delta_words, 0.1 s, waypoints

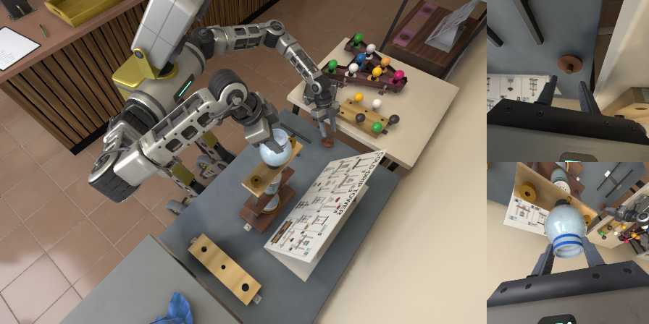R 70 546 372, 51 86 4, -9 1 100, 51. L 348 937 673, 29 82 -50, 87 0 50, 41. Base. Camera 1729, -2 87 49, 100 2 0

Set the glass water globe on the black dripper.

R right 1 down 16 near 1 tipleft 1 close 10 L down 1 B500500500
